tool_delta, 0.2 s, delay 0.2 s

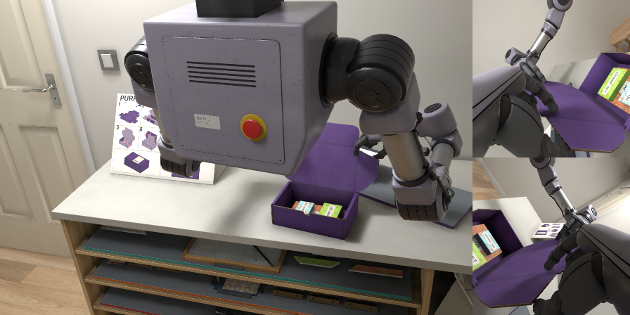R 321 644 1182, -27 85 44, -92 -37 15, 25, tips 15 18 124, 23 74 125, 5 44 75, -11 40 67, -27 38 59. L 108 644 1289, 51 86 5, -67 37 65, 26, tips 15 -18 124, 23 -74 125, 5 -44 75, -11 -40 66, -27 -38 59. Base. Camera 829, -4 47 88, 100 9 0

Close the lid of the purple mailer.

R501501501499518529501t500500500i500500500m500500500r500500500l500500499 L500499502502517472500t500499500i500500500m500500500r500500500l500500500 B500500500
